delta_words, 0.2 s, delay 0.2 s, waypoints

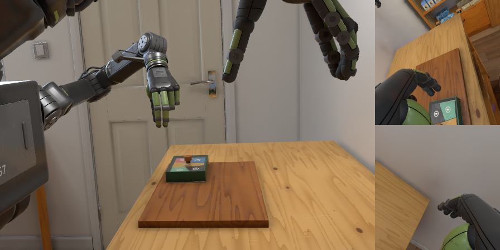R 104 20 420, 0 100 0, 99 0 -10, 96, tips 15 -12 123, 21 106 124, 4 106 125, -13 107 122, -28 104 102. L -84 158 977, 0 100 -2, -26 2 97, 69, tips 15 -4 124, 23 -89 125, 6 -89 125, -10 -40 66, -21 -39 59. Base. Camera 324, -1 18 98, 100 5 0

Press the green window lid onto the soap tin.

done
